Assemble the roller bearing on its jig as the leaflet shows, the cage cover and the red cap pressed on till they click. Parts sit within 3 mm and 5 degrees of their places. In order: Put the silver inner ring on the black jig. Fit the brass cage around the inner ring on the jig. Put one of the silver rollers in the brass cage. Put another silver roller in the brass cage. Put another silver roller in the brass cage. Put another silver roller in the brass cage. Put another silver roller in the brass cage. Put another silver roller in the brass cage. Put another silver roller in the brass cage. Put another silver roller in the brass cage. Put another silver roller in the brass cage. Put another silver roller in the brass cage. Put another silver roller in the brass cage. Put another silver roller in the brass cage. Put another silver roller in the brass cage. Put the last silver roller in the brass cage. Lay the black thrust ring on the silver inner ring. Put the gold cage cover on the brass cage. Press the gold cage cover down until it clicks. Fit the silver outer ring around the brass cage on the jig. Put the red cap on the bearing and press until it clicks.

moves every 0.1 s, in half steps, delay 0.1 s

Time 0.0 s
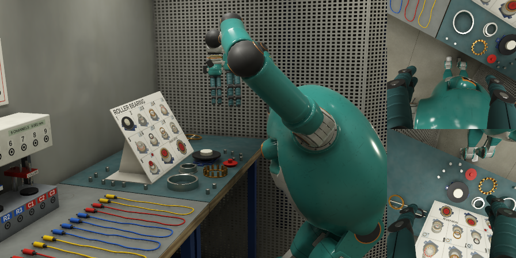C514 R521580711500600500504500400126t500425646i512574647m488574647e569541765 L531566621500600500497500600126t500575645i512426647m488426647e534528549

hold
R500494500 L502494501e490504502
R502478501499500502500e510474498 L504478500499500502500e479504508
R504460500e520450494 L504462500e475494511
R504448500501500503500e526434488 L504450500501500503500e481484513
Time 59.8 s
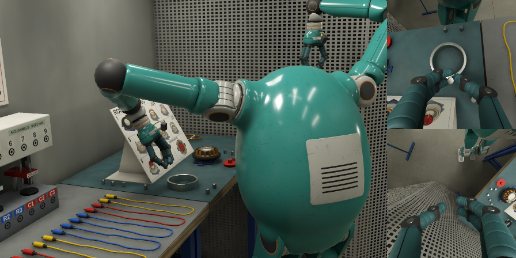C514 R616552705500600501405500469019t500481645i512517646m488517646e677505663 L477622638548588493453519414003t500512645i512495645m488488647e442542573

L541498603500532500500e476556623
L541498603500532500500
L541496603500532500500
L541498601500532500500
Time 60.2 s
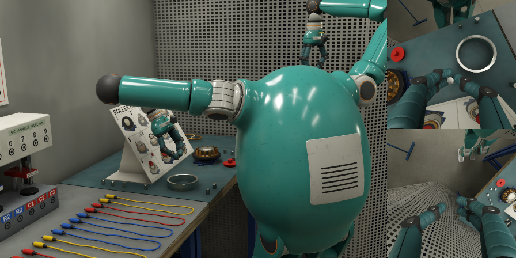C514 R617552705500600501405500469019t500481645i512517646m488517646e677505662 L485621660545587481433519428003t500512645i512495645m488488647e439554601

L541498603502534501500
L541498603502534501500
L541498601500532500500
L542498599500532500500
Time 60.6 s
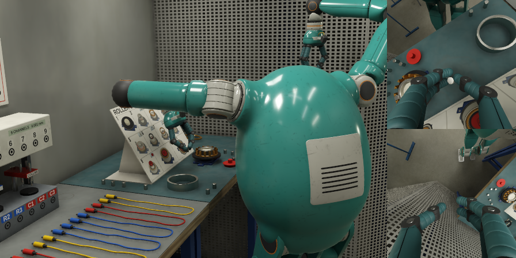C514 R617552705500600501405500469019t500481645i512517646m488517646e677505662 L494621682539587470417520448003t500512645i512495645m488488647e449560629

L540498598502532501500
L539500597502530501500
L535504587502524501500
L529506571502518501500
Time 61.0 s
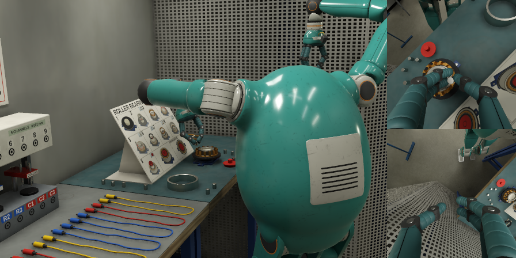C514 R617552705500600501405500469019t500481645i512517646m488517646e677505662 L502621703532587463408520467003t500512645i512495645m488488647e468563652

L520510551502512501500
L512514532502506501500
L504512515
hold
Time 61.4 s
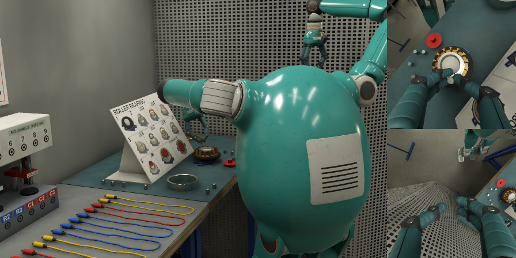C514 R617552705500600501405500469019t500481645i512517646m488517646e677505662 L506623711530587461406520473003t500512645i512495645m488488647e479564659

hold
hold
L501504503501500503500t500497499m500509497
L503510503
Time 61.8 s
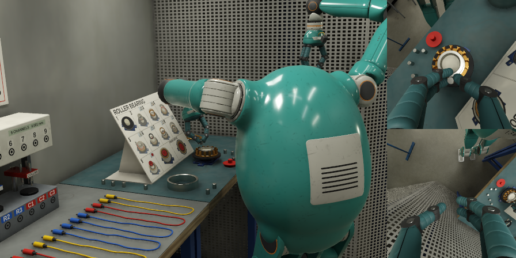C514 R617552705500600501405500469019t500481645i512517646m488517646e677505662 L505624711529588462406519473003t500512645i512495645m488488647e479564660

L503514503
L499516502
L500510500
L500504500
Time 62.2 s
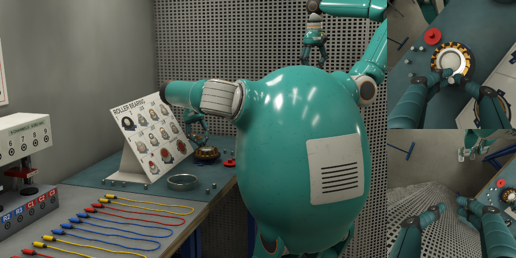C514 R617552705500600501405500469019t500481645i512517646m488517646e677505662 L506626711529588462406519473004t500513645i512495645m488489647e480566660

hold
hold
Lm500506498
Lt500499500m500502499
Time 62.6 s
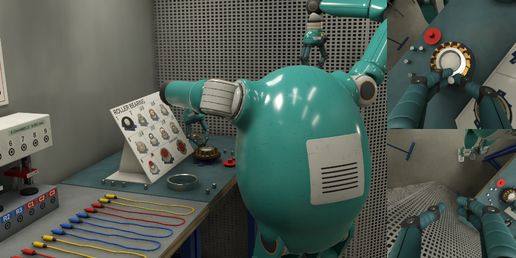C514 R617552705500600501405500469019t500481645i512517646m488517646e677505662 L506627711529588462406519473004t500513645i512495645m488489647e480566660

Lt500501500i500499500m500499500
Lt500502500i500497500m500498500
Lt500503500i500496500m500497500
Lt500504500i500495501m500496500
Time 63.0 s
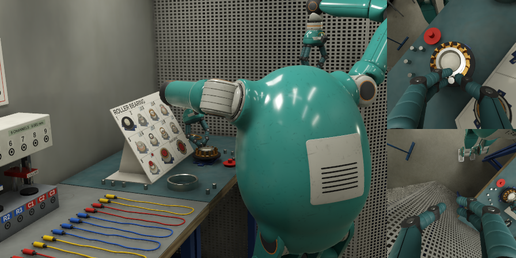C514 R617552705500600501405500469019t500481645i512517646m488517646e677505662 L506627711528588462406519473008t500515646i512493645m488487647e480566660

Lt500505500i500492501m500494500
Lt500503499i500492501m500496499
Lt500501500i500494501m500498499
Li500496501
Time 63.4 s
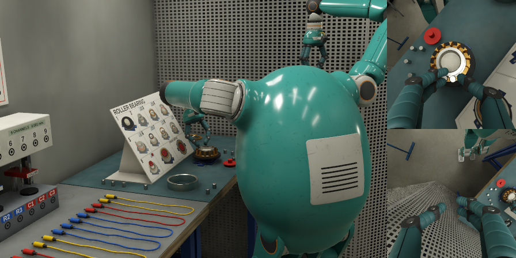C514 R617552705500600501405500469019t500481645i512517646m488517646e677505662 L506627711529588462406519473019t500519645i512485646m488482647e480566660

hold
hold
L500490500
L497478497500502500500
L485468484508508502500
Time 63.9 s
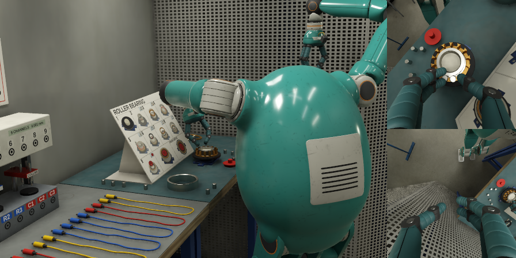C514 R617552705500600501405500469019t500481645i512517646m488517646e677505662 L506624711528588462405519474020t500519646i512483647m488482647e480565660

L470462469514514504500
L453460454517516506500
L443462443518516504500
L438464438518516504500
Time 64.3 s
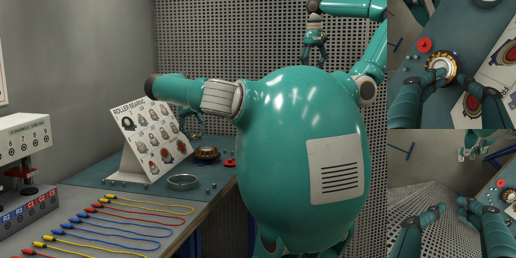C514 R617552705500600501405500469019t500481645i512517646m488517646e677505662 L496616702521593471402518487020t500519646i512483647m488482647e463557648

L436466437517516506500
L438466438516516508500
L439466436515516507500
L439466436515516507500
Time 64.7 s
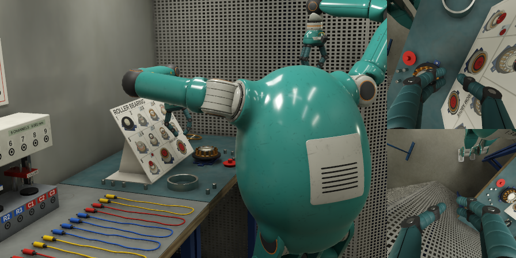C514 R617552705500600501405500469019t500481645i512517646m488517646e677505662 L482609688513597481401514501020t500519646i512483647m488482647e449551629

L436468437515516509500
L438470438515514509500
L443470443515514509500
L451476449515514509500
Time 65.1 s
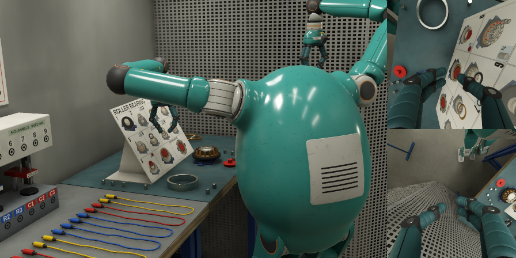C514 R617552705500600501405500469019t500481645i512517646m488517646e677505662 L469602675505600493401506514020t500519646i512483647m488482647e442545609

L458482456515514511500
L469492468
L479498479502502501500
L488500492
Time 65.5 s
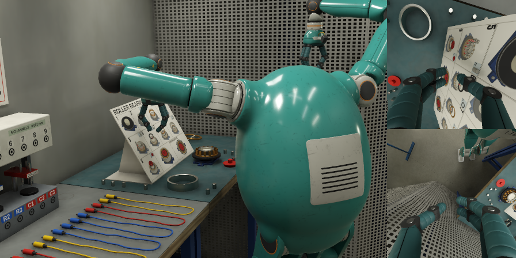C514 R617552705500600501405500469019t500481645i512517646m488517646e677505662 L461600668500600500402500520020t500519646i512483647m488482647e440543596

L496500498500500500500
hold
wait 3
R502498501
R504498500501500503500
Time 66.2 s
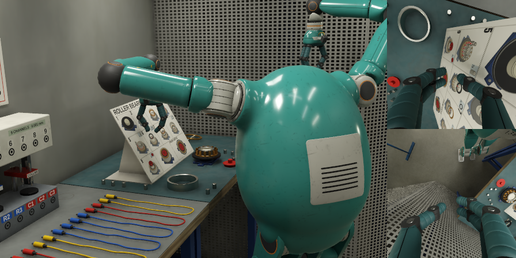C514 R617552705500600501405500469019t500481645i512517646m488517646e677505662 L461600668500600500402500520020t500519646i512483647m488482647e440542596

R507496499502500505500e510504492
R509496500502498505500e512502488
R509494500502498505500e511504490
R511494501501498507500e514506489
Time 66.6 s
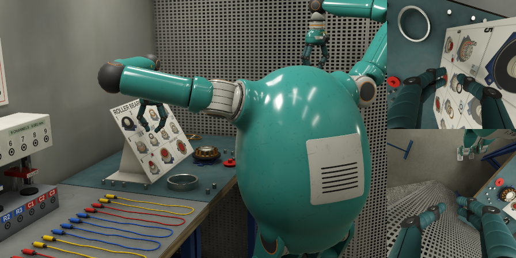C514 R618551705497600502405497469019t500481645i512517646m488517646e680506660 L461599668500600500402500520020t500519646i512483647m488482647e440542596

R512494499501498507500e517508488
R512492497503498508500e519508487
R512494497502498510500e519510487
R512494499501496512500e521512488
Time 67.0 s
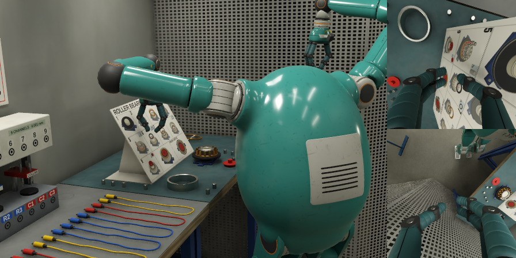C514 R621550704489599504406491467019t500481645i512517646m488517646e684508657 L461599668500600500402500520020t500519646i512483647m488482647e440542596

R512496499501494512500e523516489
R512494499502494514500e524518487
R510498498502494514500e522520490
R506496496502492514500e523522493
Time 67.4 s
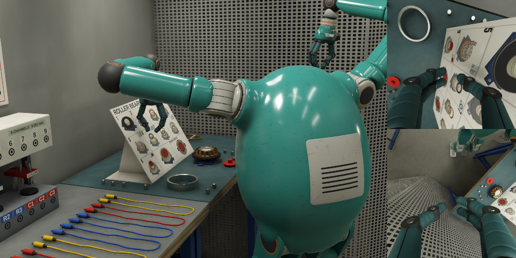C514 R623549704480598504409483463019t500481645i512517646m488517646e689513655 L461600668500600500402500520020t500519646i512483647m488482647e440543596

R503496497501490516500e522524495
R502498496501488516500e521526497
R497500497501486516500e522528499
R494498495501486518500e519526502
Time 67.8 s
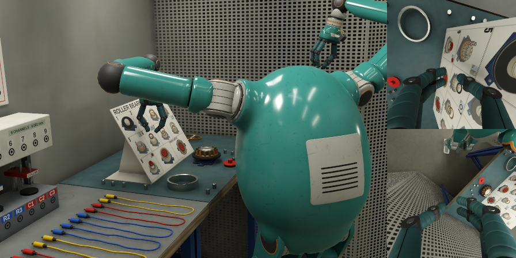C514 R623548703468595503415473456019t500481645i512517646m488517646e694518654 L461600668500600500402500520020t500519646i512483647m488482647e440543596

R491500496501484518500
R487502494502482519500
R482500492503480517500e515530511
R477498492503480517500e510530520
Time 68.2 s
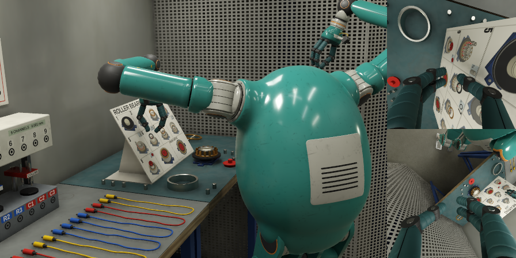C514 R620548702455589500426462445019t500481645i512517646m488517646e698524656 L461600668500600500402500520020t500519646i512483647m488482647e440543596

R473500492501478516500e507528523
R470498488501478516500e502522523
R467498487504476515500e502522525
R465496486505474513500
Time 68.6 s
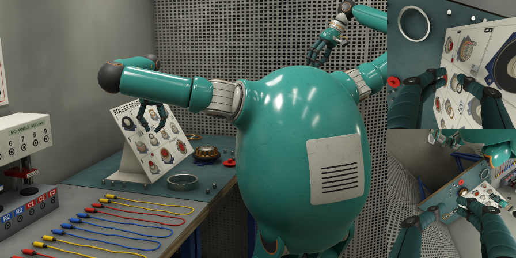C514 R614547700445583493441455433019t500481645i512517646m488517646e699530661 L461600668500600500402500520020t500519646i512483647m488482647e440542596

R462498487504474511500
R456506491505472509500
R445520499507468503500e473510558
R438542515509466495500e457504575
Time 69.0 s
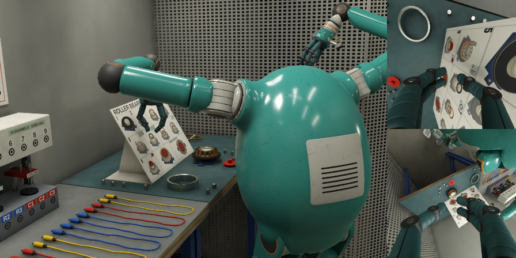C514 R605548697441579484460454421019t500481645i512517646m488517646e695533671 L461600668500600500402500520020t500519646i512483647m488482647e440543596

R431564530511466485500e439502589
R435578536511472481500e434506586
R442580535512476479500e434512575
R445580532514478480500e430514569
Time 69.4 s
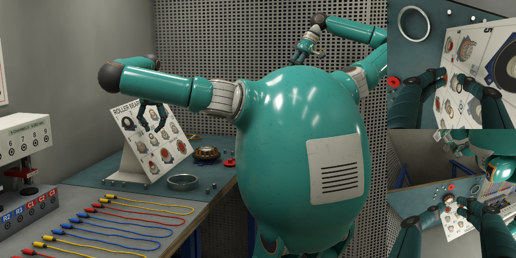C514 R590565704458588477477466409019t500481645i512517646m488517646e681534690 L461600668500600500402500520020t500519646i512483647m488482647e440543596

R447578528514478480500e430514560
R448580522514480480500
R450576518515480483500
R452572513515480483500
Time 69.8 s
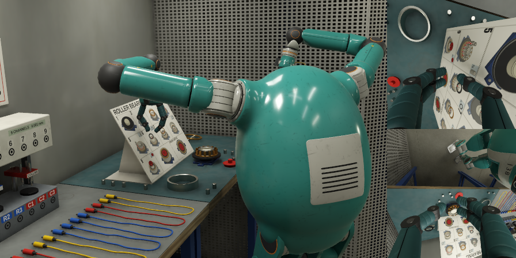C514 R580580709473594481487476404019t500481645i512517646m488517646e665538702 L461600668500600500402500520020t500519646i512483647m488482647e440542596

R456566510514480484500
R457560507513480486500
R461556504513480486500
R464552501514482489500
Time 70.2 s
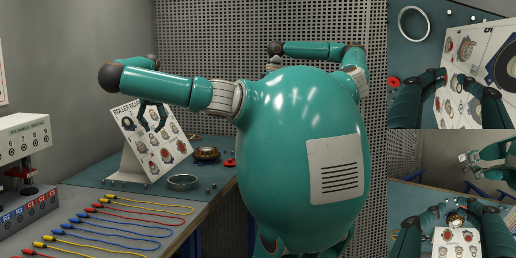C514 R570594711487598487500487401019t500481645i512517646m488517646e650543709 L461600668500600500402500520020t500519646i512483647m488482647e440542596

R468546498513484491500
R470540497510484492500
R475534497510486493500
R478530499508488493500
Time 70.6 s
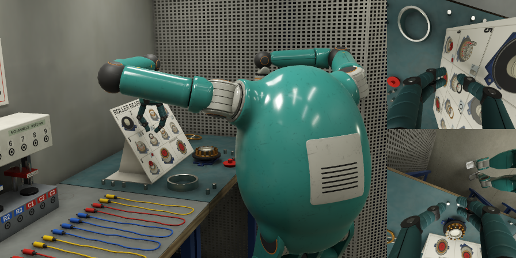C514 R563605711496600495513496401019t500481645i512517646m488517646e640546712 L461600668500600500402500520020t500519646i512483647m488482647e440542596

R481524498507490494500
R484518497506492496500
R490514498503494497500
R494508499
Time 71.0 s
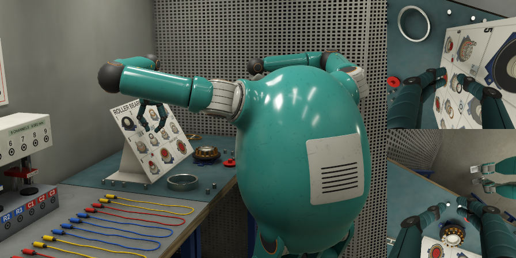C514 R560609711500600499519499402019t500481645i512517646m488517646e635548713 L461600668500600500402500520020t500519646i512483647m488482647e440542596

hold
R500500500502500501500
hold
hold
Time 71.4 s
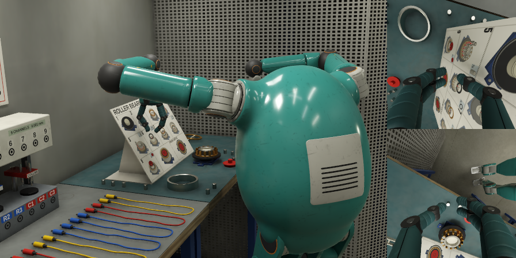C514 R559610711500600500520500402019t500481645i512517646m488517646e634548713 L461600668500600500402500520020t500519646i512483647m488482647e440542596

R498504499
R485518500500506500500
R469534501500512500500
R454550503500516500500
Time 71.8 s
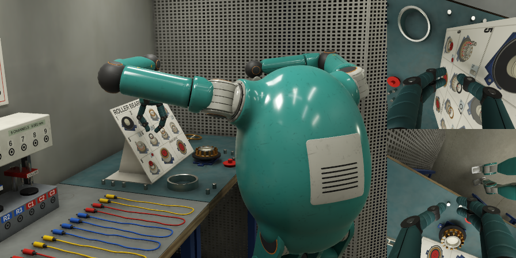C514 R557612711500600500517500401019t500481645i512517646m488517646e631550713 L461600668500600500402500520020t500519646i512483647m488482647e440542596

R446560503500516500500
R449560505500514500500e445530499
R456552504500514500500
R471540502
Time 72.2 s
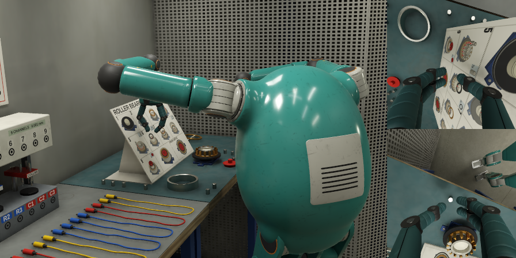C514 R546625712500600500505500400019t500481645i512517646m488517646e619557713 L461600668500600500402500520020t500519646i512483647m488482647e440542596

R482530501
R491516500
hold
R500500500
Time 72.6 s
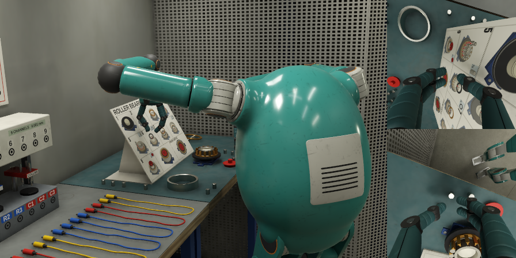C514 R542630712500600500503500400019t500481645i512517646m488517646e616560713 L461600668500600500402500520020t500519646i512483647m488482647e440542596

hold
R502500501
R512508503500502500500
R519518507
R514524504
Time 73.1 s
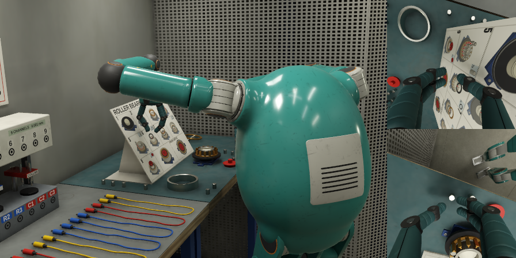C514 R545633713500600500502500400019t500481645i512517646m488517646e618561713 L461600668500600500402500520020t500519646i512483647m488482647e440542596

R504528502
R500528500
R500526500
R500520500
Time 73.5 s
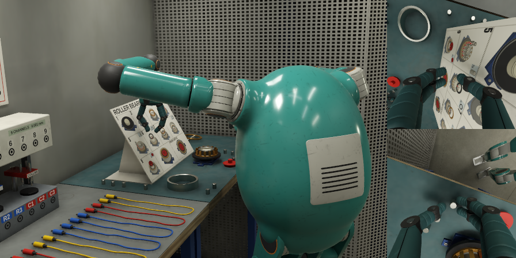C514 R545638713500600500502500400019t500481645i512517646m488517646e618564713 L461600668500600500402500520020t500519646i512483647m488482647e440542596

R500516500
hold
R501510498
R501508498500500500500
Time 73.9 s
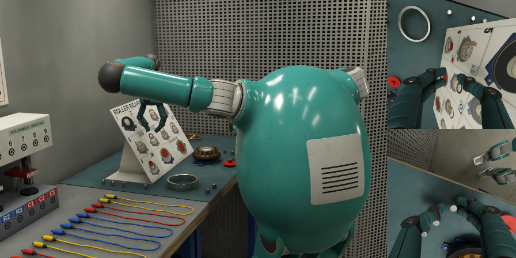C514 R545639713500600500502500400019t500481645i512517646m488517646e618565713 L461600668500600500402500520020t500519646i512483647m488482647e440542596

Ri500501501m500501501
hold
R500500500
R500490500t500504501i500497501m500497501
Rt500505500i500496500m500496500
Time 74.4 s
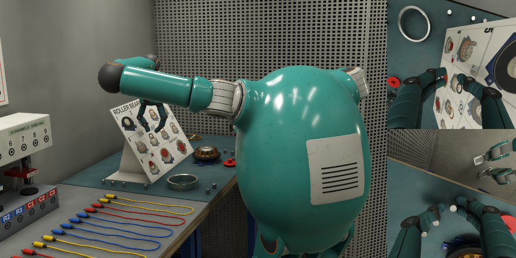C514 R545639713500600500502500400019t500481645i512517647m488517647e618565713 L461600668500600500402500520020t500519646i512483647m488482647e440543596

R500494500t500505500i500494500m500494500
Rt500506500i500494500m500494500
Rt500505500i500495500m500495500
Rt500506500i500494500m500494500
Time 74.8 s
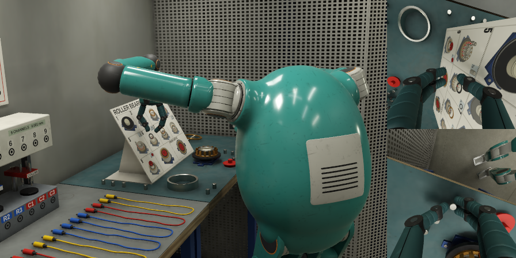C514 R545638713500600500502500400006t500488646i512511647m488511647e619564713 L461600668500600500402500520020t500519646i512483647m488482647e440542596

Rt500502499i500498499m500498499
Rt500505497i500496497m500496497
Rt500508495i500494496m500493496
R500500500t500509496
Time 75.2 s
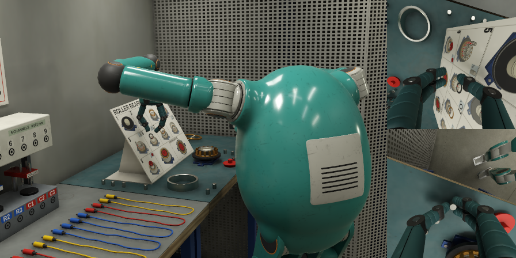C514 R545638713500600500502500400003t500490645i512509646m488510646e619564713 L461600668500600500402500520020t500519646i512483647m488482647e440542596

Ri500494498
hold
hold
R500492500
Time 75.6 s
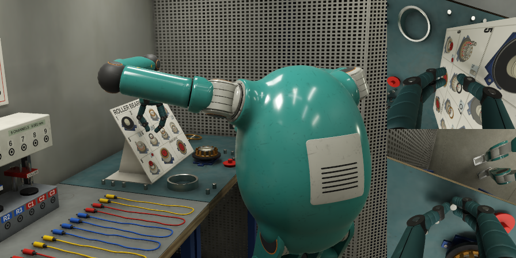C514 R545638713500600500502500400002t500490645i512509646m488510646e619564713 L461600668500600500402500520020t500519646i512483647m488482647e440542596

R496482500
R475468497
R450456494e454474494
R424452493e429474487
